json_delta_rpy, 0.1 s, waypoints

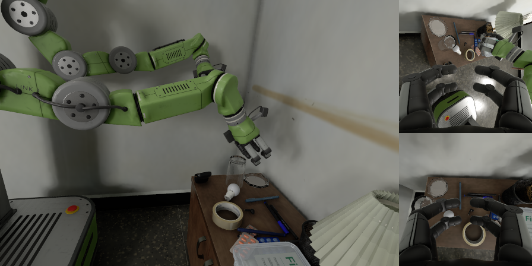R 774 -116 193, 59 4 -81, 7 -100 0, 15, tips 18 -16 131, 18 15 130, -18 15 130, -18 -15 130. L 684 118 330, 18 -60 -78, -22 -79 57, 29, tips 18 23 131, 18 -22 131, -18 -22 131, -18 22 131. Camera 459 -609 445, 23 92 -32, 97 -22 8

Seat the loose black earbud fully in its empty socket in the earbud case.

{"right": {"position": {"x": 0.0, "y": 0.0, "z": -40.0}, "rotation": {"roll": 0.1, "pitch": -0.2, "yaw": 0.0}, "grip": 0.13, "thumb": {"thumb_x": 0.0, "thumb_y": -0.6, "thumb_z": -0.3}, "index": {"index_x": 0.0, "index_y": -0.4, "index_z": -0.1}, "middle": {"middle_x": 0.0, "middle_y": -0.4, "middle_z": -0.2}, "ring": {"ring_x": 0.0, "ring_y": -0.2, "ring_z": -0.4}}, "left": {"position": {"x": 0.0, "y": 0.0, "z": -40.0}, "rotation": {"roll": 0.2, "pitch": 0.3, "yaw": 0.2}, "thumb": {"thumb_x": 0.0, "thumb_y": -0.2, "thumb_z": -0.1}, "index": {"index_x": 0.0, "index_y": 0.6, "index_z": -0.4}, "middle": {"middle_x": 0.0, "middle_y": 0.6, "middle_z": -0.4}, "ring": {"ring_x": 0.0, "ring_y": -0.6, "ring_z": -0.4}}}
